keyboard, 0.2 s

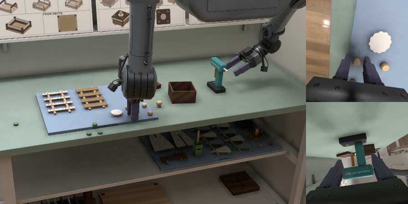R 377 759 1881, -82 49 -31, 35 0 -94, 70. L -46 824 1549, 0 100 0, -35 0 94, 33. Base. Camera 1630, 2 44 90, 100 -4 0

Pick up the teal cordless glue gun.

R> a1 f1 s1 L> r2
